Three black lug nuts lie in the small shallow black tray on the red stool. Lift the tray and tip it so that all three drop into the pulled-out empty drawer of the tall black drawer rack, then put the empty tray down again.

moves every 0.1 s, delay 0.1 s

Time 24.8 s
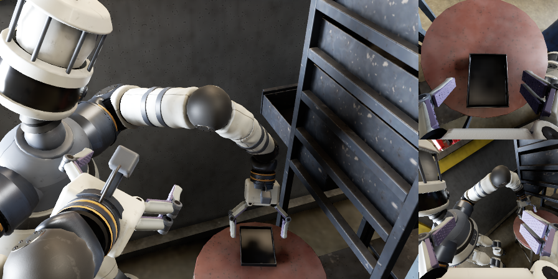C538 R476592349506541591588541476120e412596282 L534699409495587451400495501120e503600407

L502468515e494481507
L502477511
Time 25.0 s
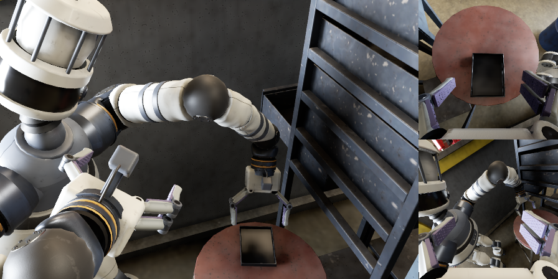C538 R476592349506541591588541476120e412595282 L535690414495587451400495501120e500593409

L500488506
hold
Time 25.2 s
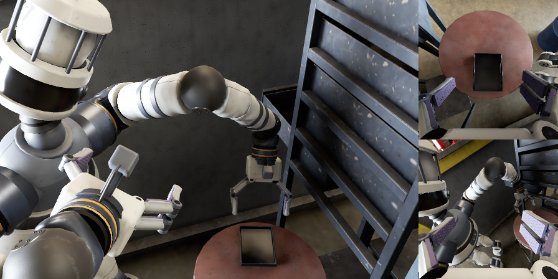C538 R476592349506541591588541476120e412596282 L535686416495587451400495501120e500591410

L500499500
hold
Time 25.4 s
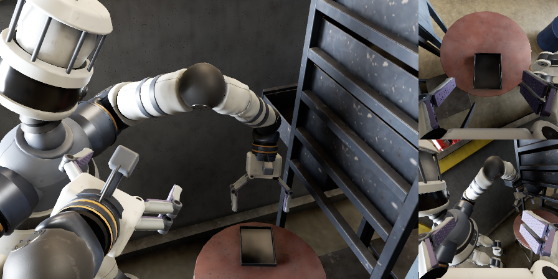C538 R476592349506541591588541476120e412596282 L535685416495587451400495501120e500591410

hold
hold
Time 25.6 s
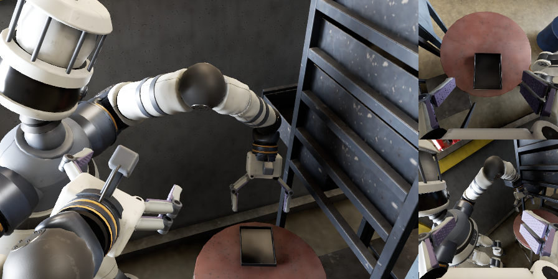C538 R476592349506541591588541476120e412596282 L535685416495587451400495502120e500591410

hold
hold
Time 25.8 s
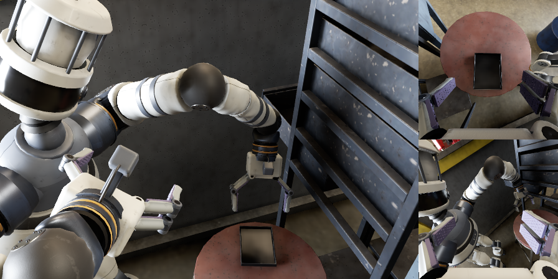C538 R476592349506541591588541476120e412596282 L535685416494587451400495502120e500591410

hold
hold
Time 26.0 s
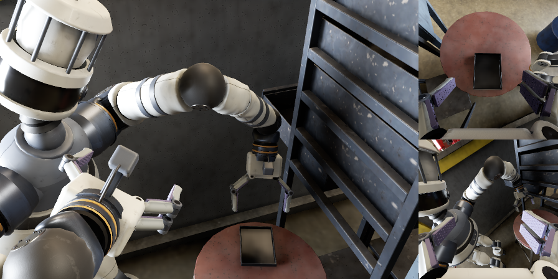C538 R476592349506541591588541476120e412596282 L535685416494587451400495502120e500591410

hold
hold
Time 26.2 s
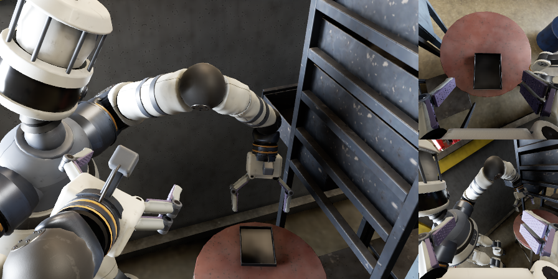C538 R476592349506541591588541476120e412596282 L535685416494587451400495502120e500591410

done
